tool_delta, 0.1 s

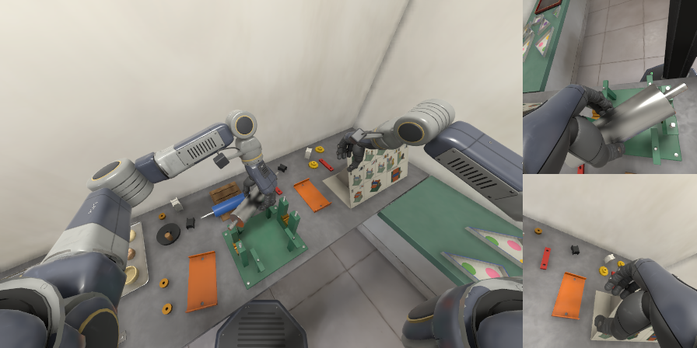R 269 388 399, 0 100 0, -17 0 98, 41, tips 15 19 124, 21 74 125, 4 75 125, -12 75 122, -27 77 109. L -21 460 301, -27 96 -1, -82 -22 52, 42, tips 15 -17 124, 23 -75 126, 7 -75 126, -10 -43 56, -22 -42 51. Base. Head 0 48. Camera 1529, 0 75 67, 100 0 0

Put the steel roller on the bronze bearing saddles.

R500500500500500500501t501499500i500501500m500501500r500500500l500500500 L506479489511488529485t504461487i498521495m498522492r500500499l501501501 B500500500
